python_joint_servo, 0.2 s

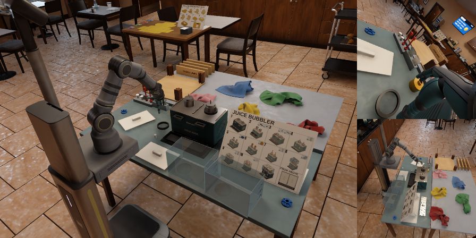R joints 17 28 15 114 -120 -15 90, 516 45 144, 0 0 -100, 87 50 0, 81, tips 13 -10 103, 18 88 105, 3 89 105. Torso joints 575. Base. Camera -513 -961 1005, 64 54 -55, 61 -79 -7
arm.servo_j([0.289, 0.492, 0.265, 1.985, -2.094, -0.266, 1.564])
arm.gripper.move(0.081)
arm.move_thumb(0.013, -0.010, 0.103)
arm.move_index(0.018, 0.088, 0.105)
arm.move_middle(0.003, 0.089, 0.105)
torso.move(0.575)
base.move(0.000, 0.000, 0.000)

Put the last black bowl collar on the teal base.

arm.servo_j([0.312, 0.516, 0.292, 1.985, -2.067, -0.245, 1.522])
arm.move_index(0.018, 0.089, 0.104)
